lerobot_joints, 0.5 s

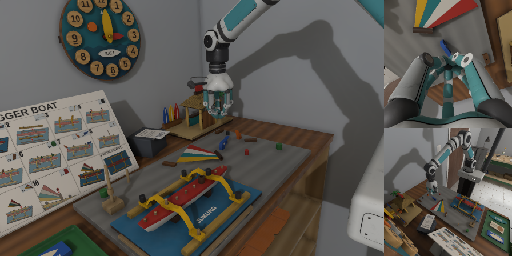R joints 12 35 86 0 59 71, 651 -128 153, 1 0 -100, 11 -99 0, 10, tips 0 -12 146, 12 -4 146, 8 11 146, -7 11 146, -12 -4 147. Torso joints 660. Base. Camera 119 588 432, 64 -69 -35, -75 -66 -6
{"j1.pos": 12.3, "j2.pos": 34.6, "j3.pos": 85.6, "j4.pos": 0.2, "j5.pos": 59.4, "j6.pos": 71.4, "grip.pos": 6, "thumb_x.pos": 0.0, "thumb_y.pos": -12.2, "thumb_z.pos": 145.9, "index_x.pos": 11.8, "index_y.pos": -3.9, "index_z.pos": 146.1, "middle_x.pos": 7.7, "middle_y.pos": 11.1, "middle_z.pos": 146.3, "ring_x.pos": -7.4, "ring_y.pos": 11.2, "ring_z.pos": 146.1, "little_x.pos": -11.6, "little_y.pos": -3.6, "little_z.pos": 146.8, "t1.pos": 660.5, "forward.pos": 0.0, "left.pos": 0.0, "turn_left.pos": 0.0}

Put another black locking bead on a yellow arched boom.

{"j1.pos": 1.1, "j2.pos": 26.1, "j3.pos": 99.0, "j4.pos": 0.3, "j5.pos": 54.6, "j6.pos": 82.5, "grip.pos": 0, "thumb_x.pos": 0.0, "thumb_y.pos": -4.6, "thumb_z.pos": 141.6, "index_x.pos": 1.0, "index_y.pos": -0.1, "index_z.pos": 139.4, "middle_x.pos": 1.3, "middle_y.pos": 1.2, "middle_z.pos": 140.1, "ring_x.pos": -0.5, "ring_y.pos": 1.2, "ring_z.pos": 139.3, "little_x.pos": 0.6, "little_y.pos": 0.2, "little_z.pos": 139.4, "t1.pos": 660.5, "forward.pos": 0.0, "left.pos": 0.0, "turn_left.pos": 0.0}
